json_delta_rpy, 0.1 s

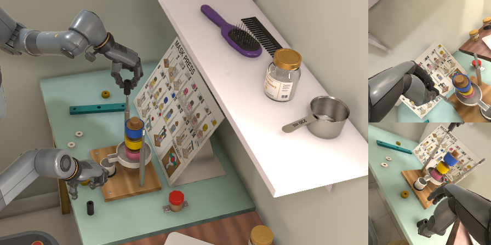R 308 -139 81, 0 0 -100, 91 42 0, 69, tips 16 4 124, 27 89 125, 6 89 125, -13 40 67. L 476 55 281, 2 -4 -100, -99 17 -3, 11, tips 17 -32 123, 25 -60 125, 6 -59 125, -14 -43 56. Base. Camera 139 -1202 1350, 29 67 -68, 94 -32 8

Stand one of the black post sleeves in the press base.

{"right": {"grip": 0.72}, "left": {"position": {"x": 0.1, "y": 0.1, "z": -3.0}, "rotation": {"roll": 0.0, "pitch": -0.6, "yaw": 0.0}, "grip": 0.00, "thumb": {"thumb_x": -0.1, "thumb_y": 1.1, "thumb_z": 0.0}}}
